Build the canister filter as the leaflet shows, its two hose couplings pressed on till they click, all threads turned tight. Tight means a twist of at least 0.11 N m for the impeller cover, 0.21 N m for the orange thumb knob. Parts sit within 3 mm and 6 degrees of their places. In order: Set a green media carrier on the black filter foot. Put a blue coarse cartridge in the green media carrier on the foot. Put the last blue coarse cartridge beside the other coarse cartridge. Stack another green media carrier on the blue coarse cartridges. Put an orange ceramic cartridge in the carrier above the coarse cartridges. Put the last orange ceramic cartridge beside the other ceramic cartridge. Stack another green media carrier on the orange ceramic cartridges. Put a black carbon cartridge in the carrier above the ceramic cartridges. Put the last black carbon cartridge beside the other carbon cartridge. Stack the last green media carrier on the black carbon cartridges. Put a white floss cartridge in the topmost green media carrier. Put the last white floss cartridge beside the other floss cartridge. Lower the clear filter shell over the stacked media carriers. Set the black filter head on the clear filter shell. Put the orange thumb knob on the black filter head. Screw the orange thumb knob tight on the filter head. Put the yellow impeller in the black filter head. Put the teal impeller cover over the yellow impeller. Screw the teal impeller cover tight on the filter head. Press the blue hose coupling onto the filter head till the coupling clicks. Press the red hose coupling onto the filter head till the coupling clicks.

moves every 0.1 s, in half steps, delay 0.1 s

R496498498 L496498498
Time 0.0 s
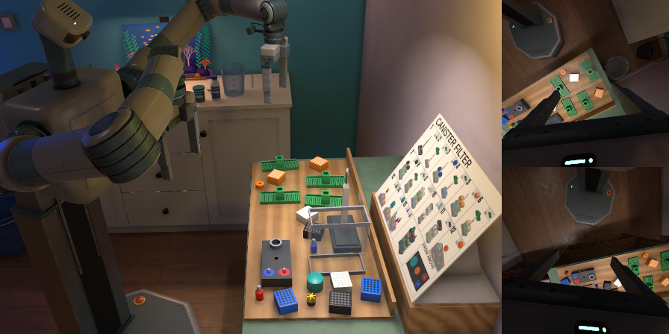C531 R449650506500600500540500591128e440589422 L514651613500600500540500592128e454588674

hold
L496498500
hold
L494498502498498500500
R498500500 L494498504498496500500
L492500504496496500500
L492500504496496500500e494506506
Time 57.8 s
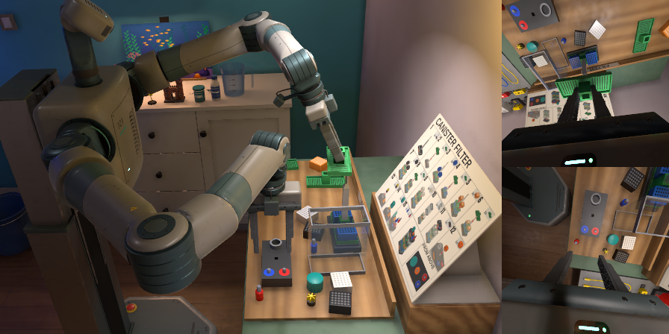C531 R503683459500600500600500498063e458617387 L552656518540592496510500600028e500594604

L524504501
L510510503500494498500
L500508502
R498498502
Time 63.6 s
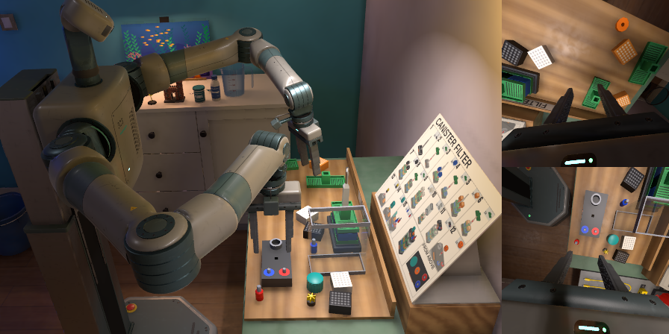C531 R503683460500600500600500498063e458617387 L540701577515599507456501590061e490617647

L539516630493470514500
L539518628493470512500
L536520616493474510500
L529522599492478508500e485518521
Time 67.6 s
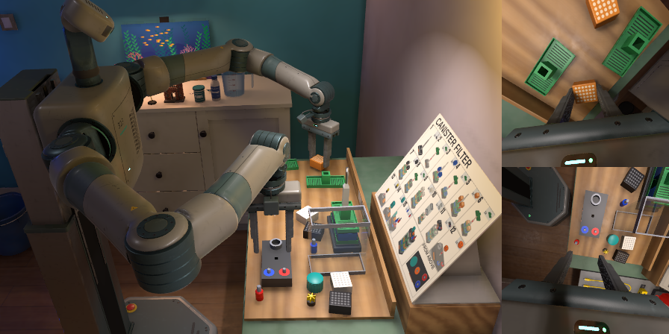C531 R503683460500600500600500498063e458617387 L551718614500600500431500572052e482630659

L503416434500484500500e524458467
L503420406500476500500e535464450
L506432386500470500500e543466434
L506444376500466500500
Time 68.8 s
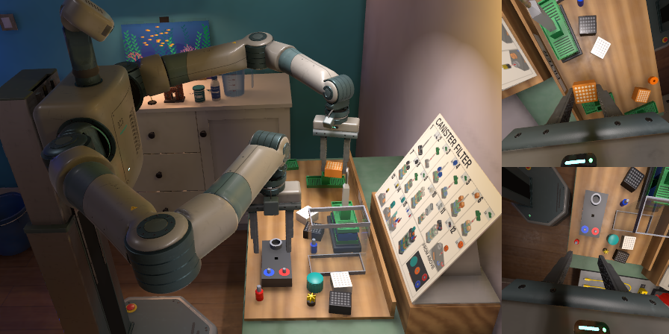C531 R503683459500600500600500498063e458617387 L555692555500600500403500526052e500615623

L504476380498468500500
L503482394500472498500
L502496422500478498500
L501508446500486498500
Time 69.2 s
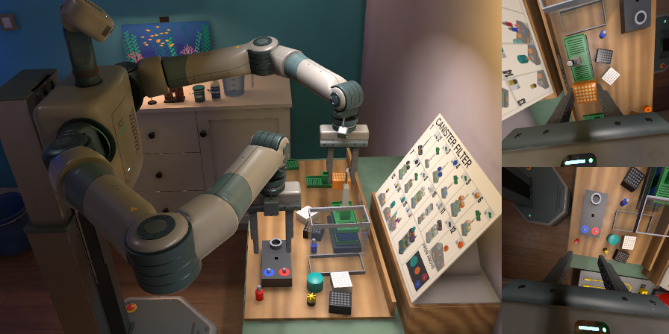C531 R503683459500600500600500498063e458617387 L556689534500600500400500507052e504613604

L501516474498492500500
L499516490
hold
hold
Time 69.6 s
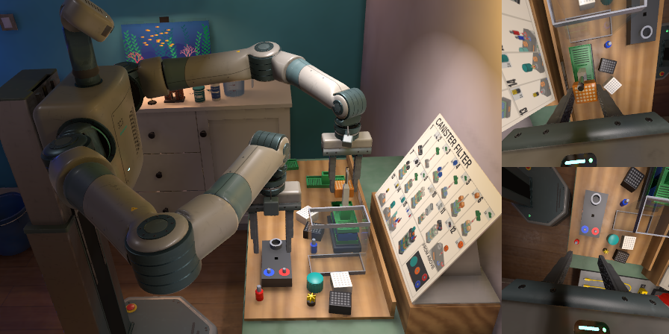C531 R503683459500600500600500498063e458617387 L556692529500600500400500502052e505615597

L496498502500500498500
hold
hold
L498498502
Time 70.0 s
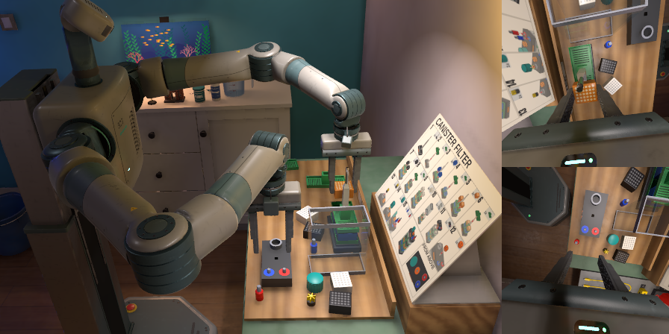C531 R502683459500600500600500498063e458617387 L556692529500600500400500502052e505616597

hold
hold
L496498504
hold
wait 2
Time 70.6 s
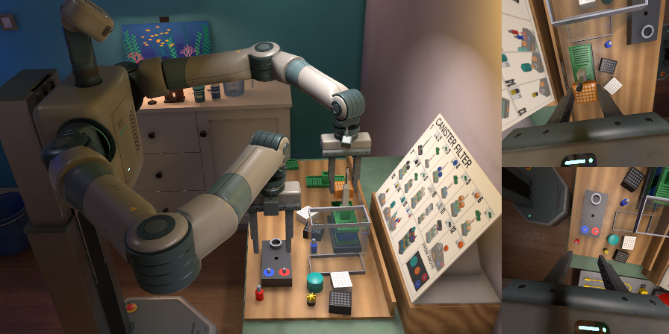C531 R503683459500600500600500498063e458617387 L556692529500600500400500502052e505616597

L498498502
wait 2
L498506498
L498516496500500502500
L498528494
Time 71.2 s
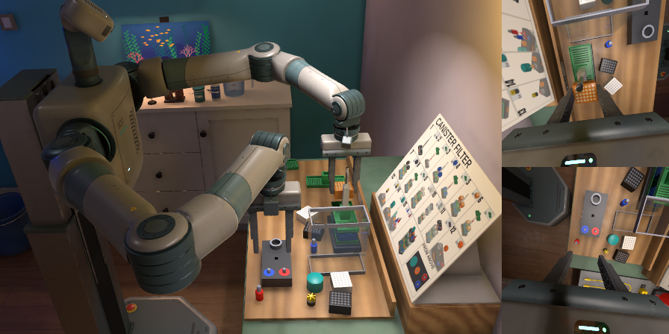C531 R502683459500600500600500498063e458617387 L556693529500600500400500502052e505616597

L500534496
L498536496
L498534496
L496528498
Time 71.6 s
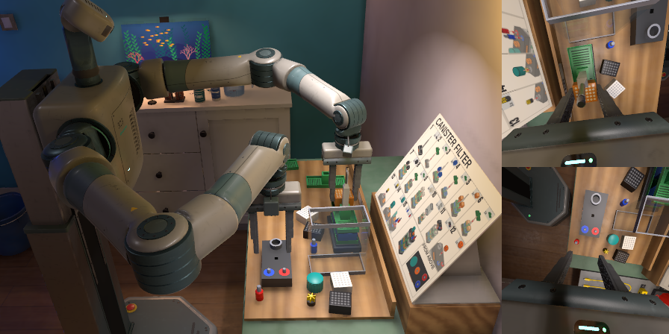C531 R503683459500600500600500498063e458617387 L556699528499600500400499502052e505620595

L498520500e501508486
L498516502e500506492
L498514502500500498500
hold
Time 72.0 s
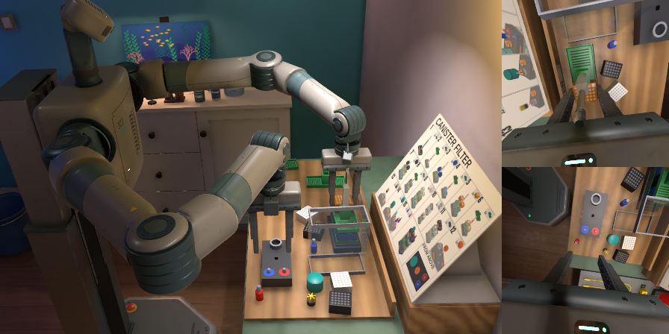C531 R503683459500600500600500498063e458617387 L556703528499600500400499502052e505622594

hold
L498500502
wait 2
L496500502500500500511
hold
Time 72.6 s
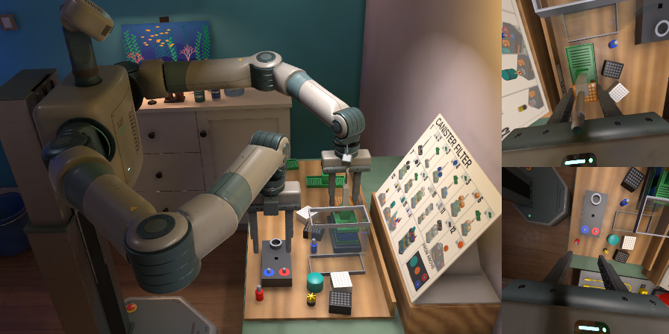C531 R502683459500600500600500498063e458617387 L556704528500600500400500502052e505622594

hold
hold
L498488502
L498474502
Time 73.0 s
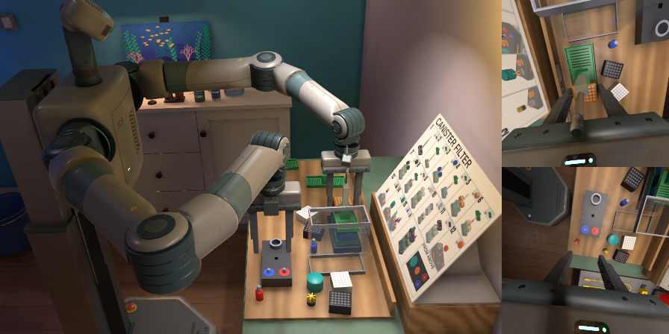C531 R503683459500600500600500498063e458617387 L556705528500600500400500502063e505622595

L498460502500502500500
L494452506500504500500
L491454512500510500500
L483468523500518500500
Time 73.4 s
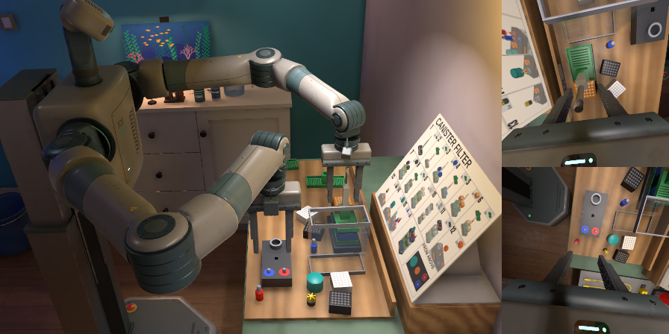C531 R503683459500600500600500498063e458617387 L556698528500600500400500504063e505620595

L476484535500530500500
L470496548500538500500
L467502552500544500500
L465504556500546500500
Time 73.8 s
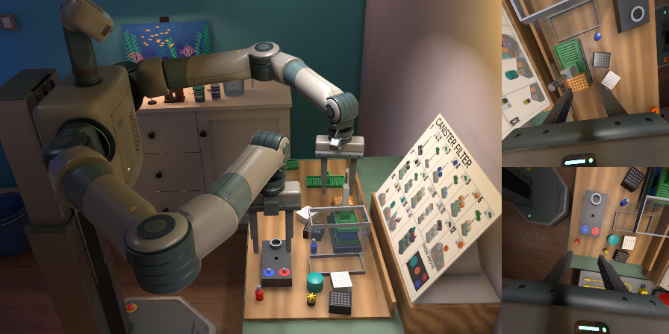C531 R503683459500600500600500498063e458617387 L552696534500600501402500522063e504617602

L463506556500546500500e491502561
L463506556500546502500e489498559
L463506556500548502500
L463506554500548502500
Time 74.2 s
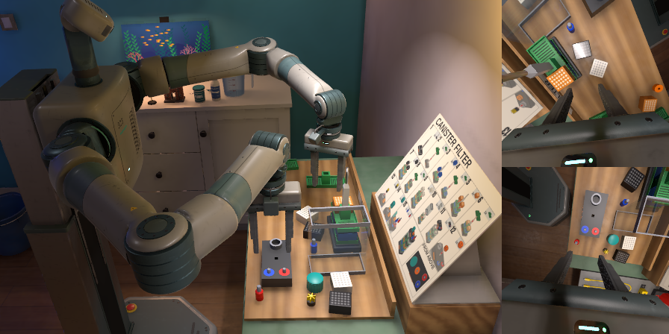C531 R502683459500600500600500498063e458617387 L547697542501600501411500545063e503617614

L461508554500548500500
L463508554500546500500
L463508556500546500500
L463506556500546502500
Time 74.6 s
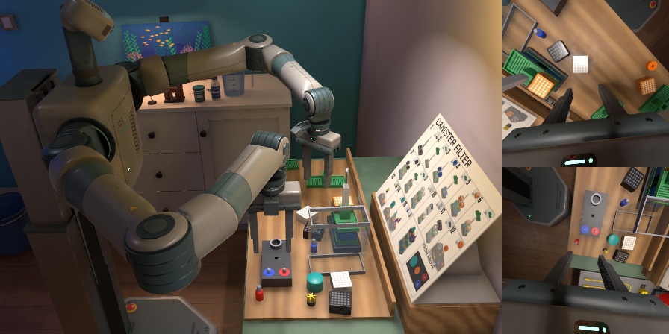C531 R503683459500600500600500498063e458617387 L540699553501600500430500571063e500617625

L463506556500548502500
L463506556500548502500e477502555
L463508556500548500503e477498551
L463508556500546500500e477500549
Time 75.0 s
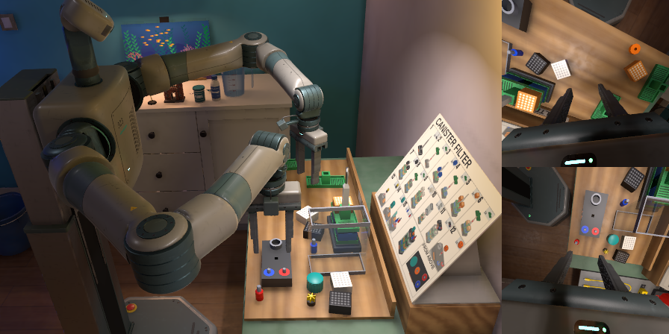C531 R502683459500600500600500498063e458617387 L534700562500600500454500589063e496618636

L463506554500546500500e475508551
L463508554500546502500e475510549
L463508554500548502500e473510549
L465508556500548500500e469506552
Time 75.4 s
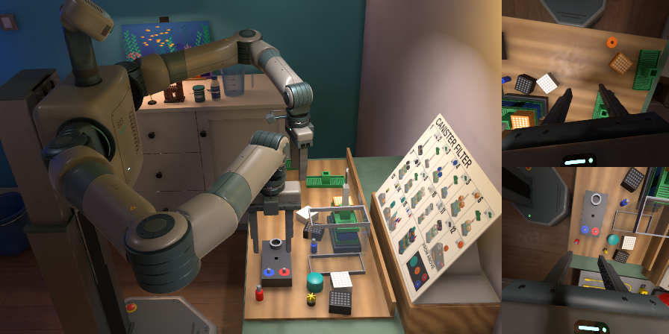C531 R502683460500600500600500498063e458617387 L528702571500600500480500598066e491619646

L463506556500548500500
L463506554500546500500
L463506554500546500500
L463508554502546500500
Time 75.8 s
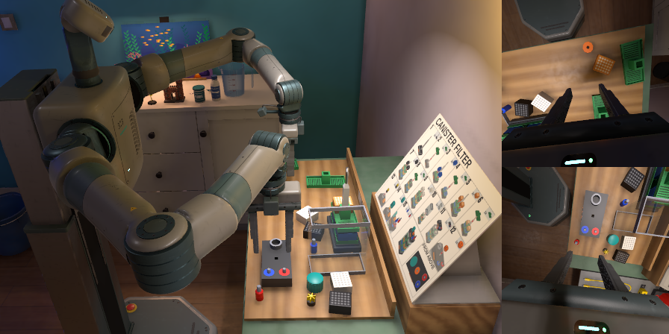C531 R502683460500600500600500498063e458617387 L522703580501600500506500600066e485619655

L463508554502546500500
L463508554502546502500
L465510550500544502500
L470514546500540502500
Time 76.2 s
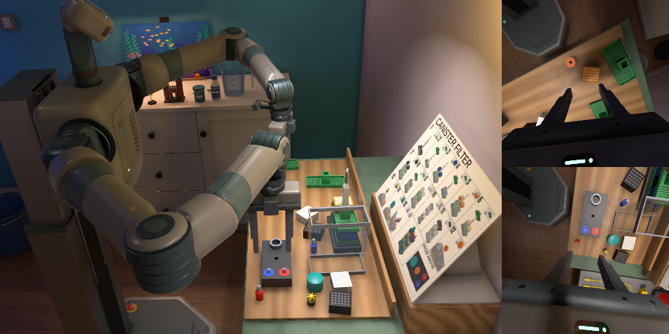C531 R502683460500600500600500498063e458617387 L515705590500600500537500593066e478621664

L476520535500530500500e477508523
L485526523500520500500e487506515
L491524511
hold
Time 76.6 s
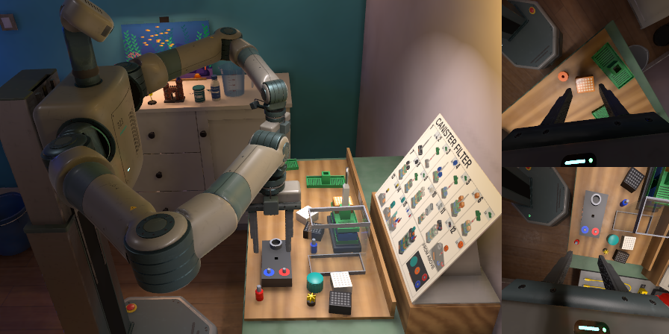C531 R503683460500600500600500498063e458617387 L512709596500600500553500585066e473622669

L496508502
hold
hold
hold
hold
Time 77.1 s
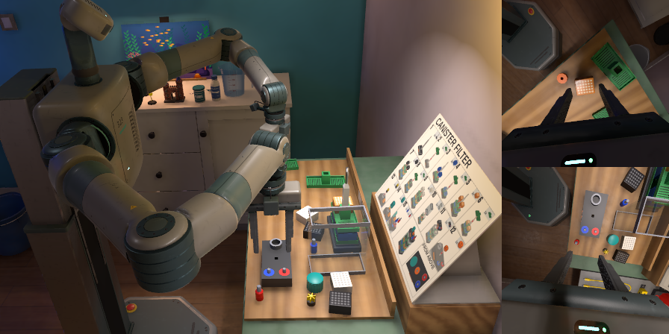C531 R503683460500600500600500498063e458617387 L512710596500600500553500585066e473623669

hold
L498496498
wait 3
L498510500
L498524498
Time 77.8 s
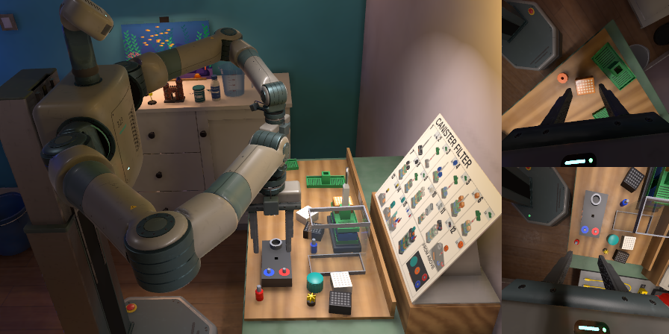C531 R503683460500600500600500498063e458617387 L512710596500600500553500585066e473623669

L498542498
L498552498
L498550500
L498538500
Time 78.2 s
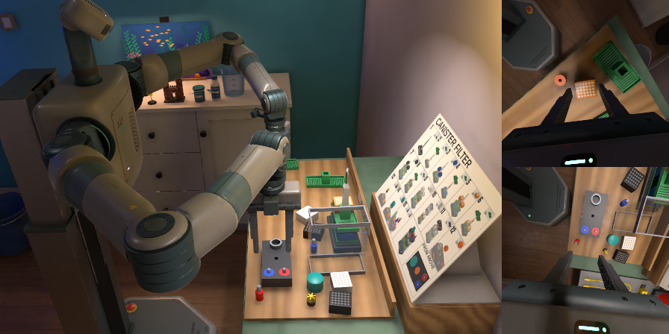C531 R503683460500600500600500498063e458617387 L512716596500600500553500585066e474626669

L498522500
hold
hold
L498500500500500500485
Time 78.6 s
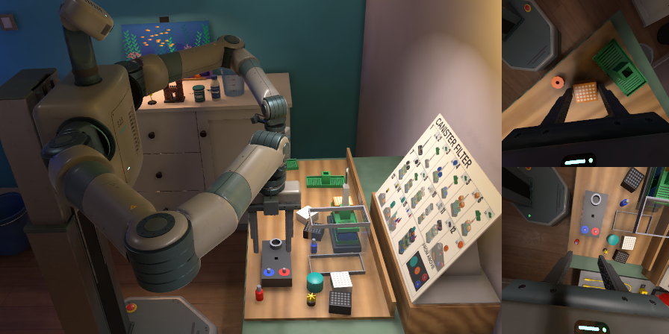C531 R503683460500600500600500498063e458617387 L511722596500600500553500585066e474629668

hold
hold
L498498500500500500497
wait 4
L498484500
L498468496
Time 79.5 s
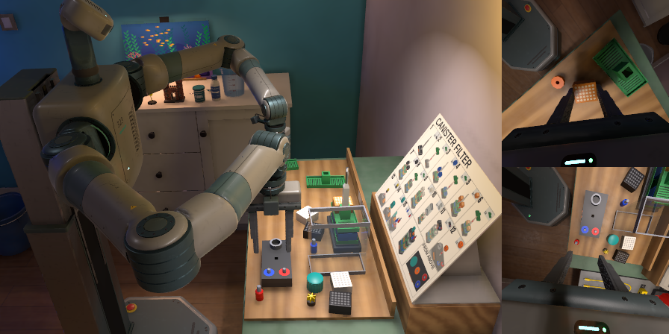C531 R503683460500600500600500498063e458617387 L511722596500600500553500585052e474629668

L497448476500506498500
Re502500502 L496436452500512498500e529466470
L494434420500518500500e549466443
L493442394500524500500e562466425
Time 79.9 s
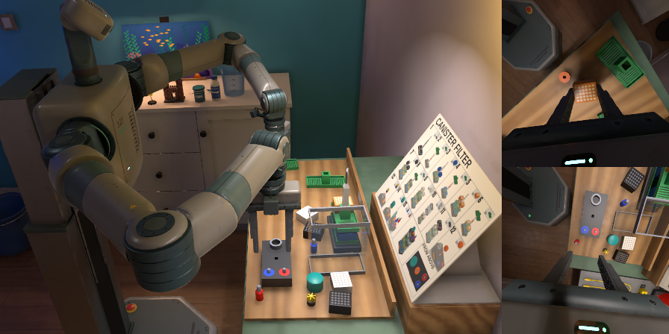C531 R502683460500600500600500498063e458616387 L511713591500600500557500582052e476625667

L492452378500528500500
L489460372500530500500
L489466368500530500500
L489470368500530500500
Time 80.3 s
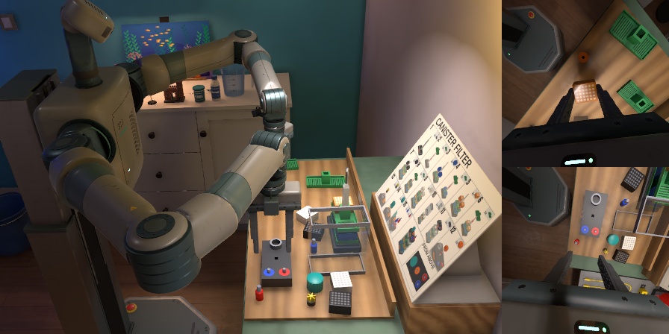C531 R503683460500600500600500498063e458617387 L510706573500600500568500574052e487620652

L489472368500530500500e558486383
L491472368498530500500e550484381
L497470370498532500500
L505470370498534500500
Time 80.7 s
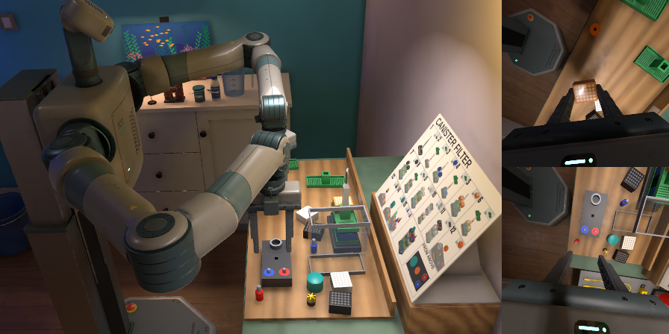C531 R503683459500600500600500498063e458616387 L509700547500600500581500558052e497617632

L519468373500536500500
L536468378500536500500
L558468391498538498500
L577470406498538498500e511496397
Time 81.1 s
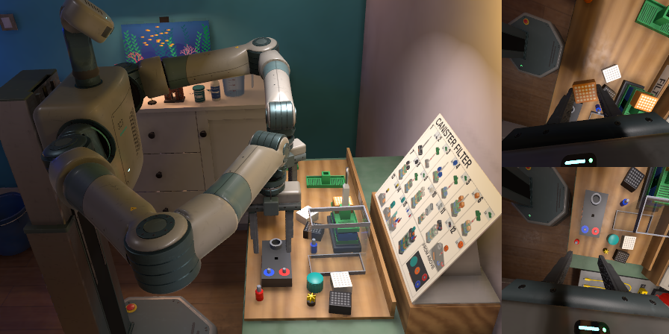C531 R503683459500600500600500498063e458617387 L513695524499600501592500539052e503616610

L598472429498536498500e505496412
L613474446498534498500
L624478464498532498500
L627480475500530498500
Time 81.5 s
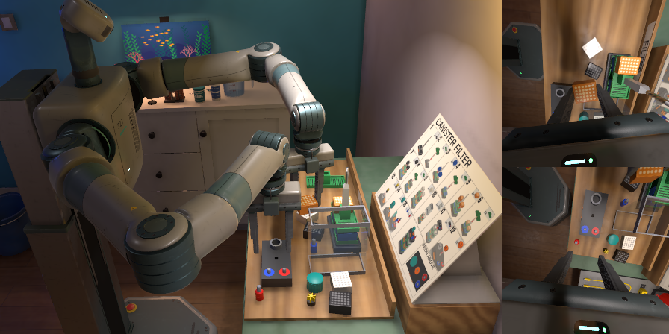C531 R502683459500600500600500498063e458616387 L528691512499600500598501521052e505615593

L617486482500528498500
L601492487500524498500
L576502492500518496500e493514436
L552512497500512496500e494516452
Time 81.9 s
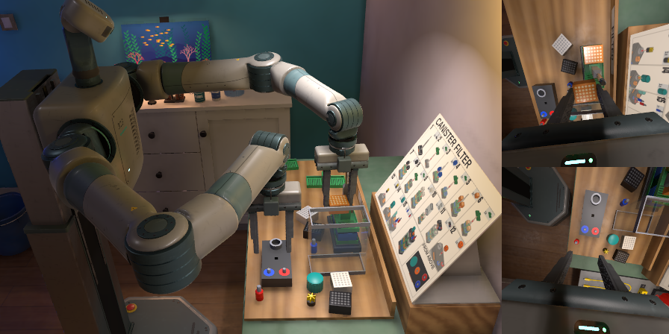C531 R503683459500600500600500498063e458616387 L550689507498600500600502502052e504618580

L528516503e497516472
L512516505e499514482
L504510504e498510492
Le498504494
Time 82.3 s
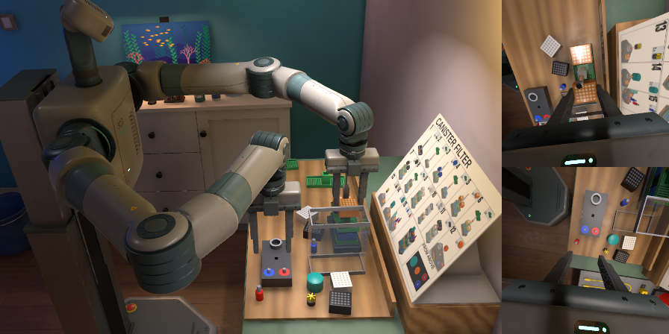C531 R502683459500600500600500498063e458616387 L556692507499600500600501498052e503620574

hold
hold
hold
hold
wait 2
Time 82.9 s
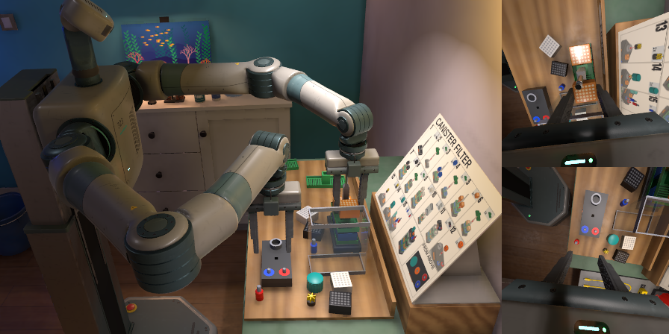C531 R503683459500600500600500498063e458616387 L556692507500600500600500498052e503620574

L496496504
hold
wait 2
L496506506
L496516508
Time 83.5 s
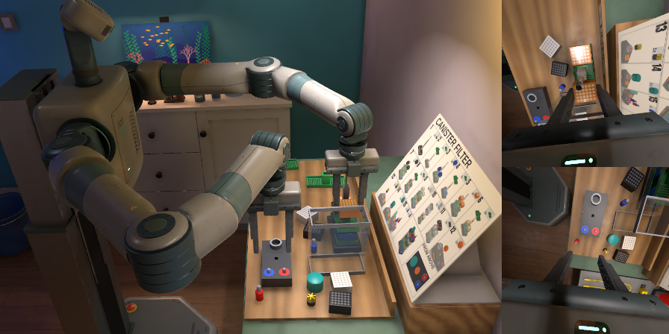C531 R503683459500600500600500498063e458616387 L556692507500600500600500498052e503620575

L496528508
L498534508
L496536508
L496534508
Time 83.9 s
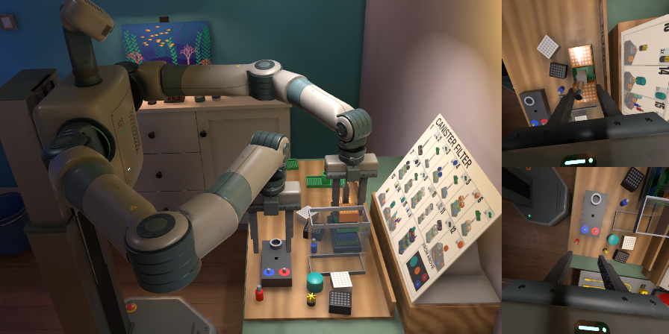C531 R503683459500600500600500498063e458616387 L556697508500600500600500498052e504622575

L496528506
L498522504
L498518504
L498514502
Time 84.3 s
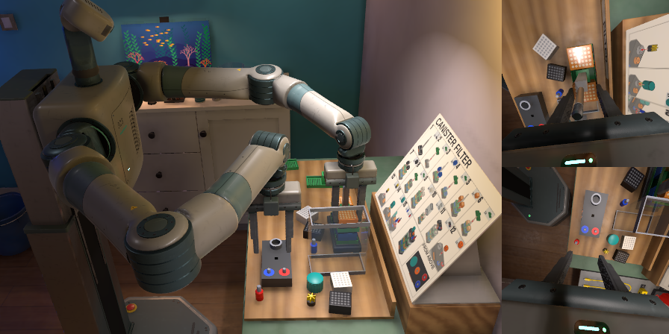C531 R503683459500600500600500498063e458616387 L556702509500600500600500498052e504626576

L496508502
hold
hold
hold
L498500502500500500511
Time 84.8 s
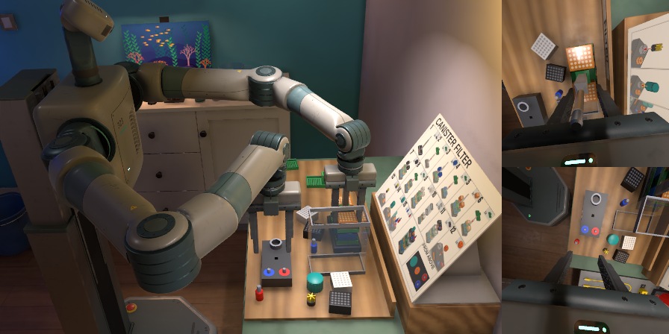C531 R502683459500600500600500498063e458616387 L556704509500600500600500498052e504627576

hold
hold
hold
L498494502
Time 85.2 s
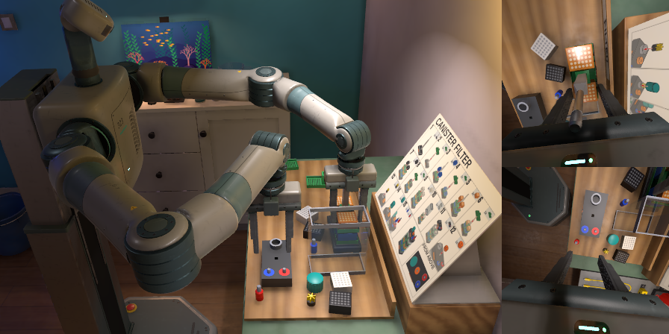C531 R503683459500600500600500498063e458616387 L556705509500600500600500498063e504627576

L496482502
L496466504
L497448510e500470502
L497438522500500500497e501460516
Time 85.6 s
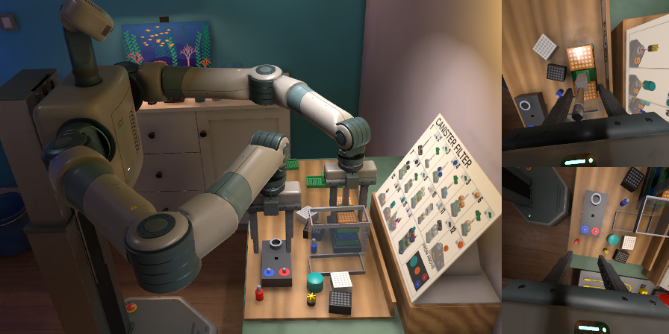C531 R503683459500600500600500498063e458616387 L556701509500600500600500498063e504626576

L497448554
L496464586500502500497
L496486614
L495502630500502502497
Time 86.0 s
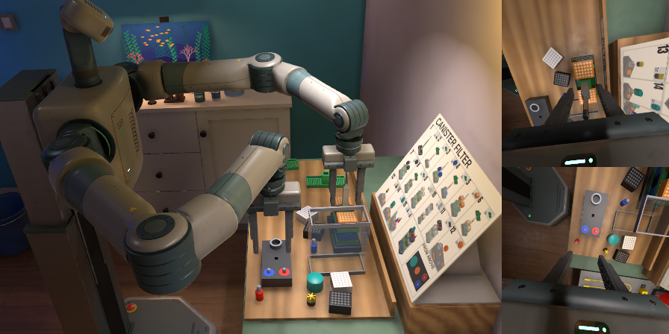C531 R502683459500600500600500498063e458616387 L556693518501600501600500497058e505620585

L493516637500502502500e494508622
L493522637500504502497e488508619
L493524637e484508613
L495524636500504500497e478512611
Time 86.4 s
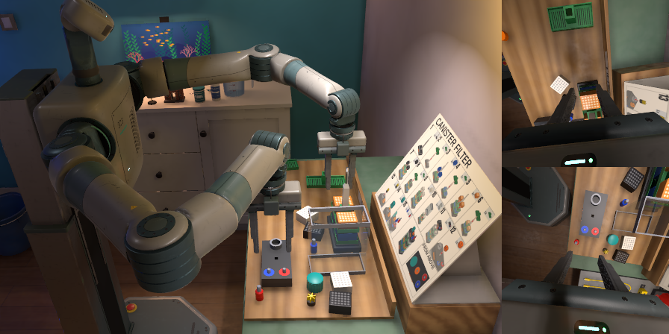C531 R503683460500600500600500498063e458616387 L555696542500600500600500496052e504620607

L495524636e474514608
L495524636500502500497e469518604
L493526637500502500500e465518600
L493528635500502500497e463520594
